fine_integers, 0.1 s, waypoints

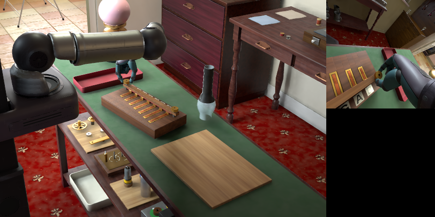R 515 292 84, 0 -2 -100, -69 73 -2, 10, tips 12 28 124, 16 63 124, 7 44 69, -10 40 61, -21 40 56. Base. Camera -311 -1161 940, 49 71 -51, 83 -56 2
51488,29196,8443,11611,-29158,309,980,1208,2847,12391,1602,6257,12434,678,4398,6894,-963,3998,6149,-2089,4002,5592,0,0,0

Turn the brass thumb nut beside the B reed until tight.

51514,29004,8547,-536,-31432,86,0,1737,4226,11996,1737,5222,12109,681,4400,6427,-958,4088,5687,-2116,4104,5256,79,-53,-6
